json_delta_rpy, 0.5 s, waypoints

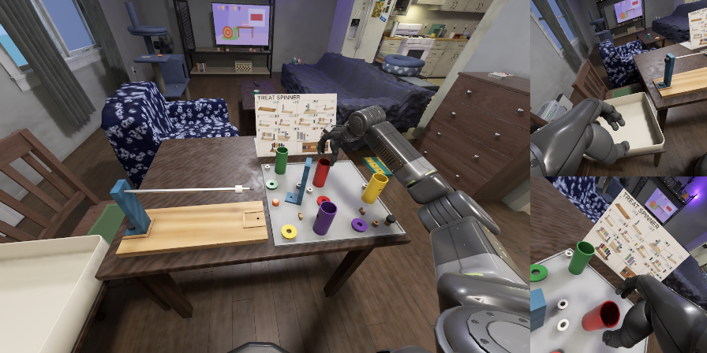R 586 -485 157, 0 0 -100, 99 -13 0, 68, tips 15 5 125, 24 88 125, 7 88 125, -10 40 66, -22 39 59. L 312 524 275, 0 -35 -94, -100 -1 0, 26, tips 15 -26 124, 24 -67 126, 6 -67 126, -10 -41 66, -21 -39 60. Base. Head -21 37. Camera 120 -31 580, 69 -29 -67, -36 -93 3

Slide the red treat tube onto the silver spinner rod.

{"right": {"position": {"x": 0.4, "y": -0.7, "z": -44.5}, "rotation": {"roll": 0.0, "pitch": 0.1, "yaw": 0.5}, "grip": 0.70, "thumb": {"thumb_x": 0.1, "thumb_y": 0.6, "thumb_z": 0.0}, "index": {"index_x": 0.0, "index_y": 0.2, "index_z": 0.0}, "middle": {"middle_x": 0.0, "middle_y": 0.2, "middle_z": 0.0}, "ring": {"ring_x": -0.1, "ring_y": -0.3, "ring_z": -0.5}, "little": {"little_x": 0.2, "little_y": 0.0, "little_z": 0.0}}, "left": {"thumb": {"thumb_x": 0.2, "thumb_y": -0.2, "thumb_z": 0.2}, "index": {"index_x": 0.0, "index_y": 0.2, "index_z": 0.2}, "middle": {"middle_x": 0.0, "middle_y": -0.2, "middle_z": 0.1}, "ring": {"ring_x": -0.1, "ring_y": -0.1, "ring_z": -0.6}, "little": {"little_x": 0.3, "little_y": 0.1, "little_z": 0.0}}, "base": {"forward": 0.1, "left": -0.1, "turn_left": 0.0}}
